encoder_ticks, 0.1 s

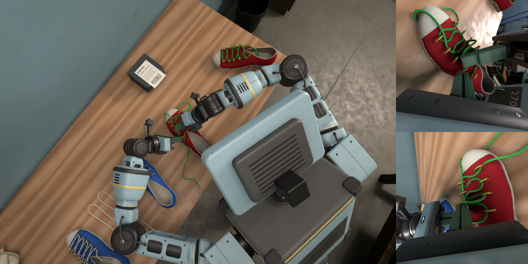R joints 128 20 -97 99 86 -39 100, 534 95 85, 21 67 -71, -23 -68 -70, 1. L joints 111 46 -79 95 125 -71 -5, 504 118 68, -24 -70 -67, -63 -42 66, 3. Torso joints 312. Base. Camera 321 182 1175, 14 -13 -98, -64 -77 1
3499,2276,941,3177,3030,1599,3191,1,3312,2575,1146,3133,3469,1242,1993,3,312,0,0,2048

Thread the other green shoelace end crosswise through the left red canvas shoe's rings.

3499,2276,941,3177,3031,1599,3190,0,3313,2575,1145,3131,3469,1241,1994,0,312,0,0,2048
